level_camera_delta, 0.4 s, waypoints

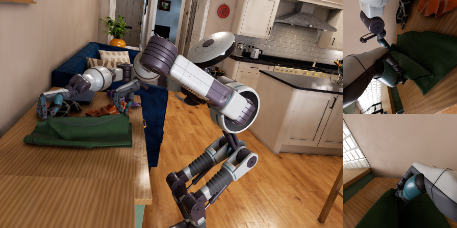R -500 507 1084, 12 65 -75, -95 -14 -27, 0, tips 21 45 153, 31 63 155, 6 61 153. L -174 473 1207, 12 70 -70, 99 -8 9, 0, tips 22 -46 154, 30 -66 155, 3 -62 155. Base. Camera 1436, 5 35 93, 99 -15 0

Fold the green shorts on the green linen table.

R496523522498500500500t505538483i497473487m501492495 L493538541506501501500t504461482i499527487m504513493 B500500500
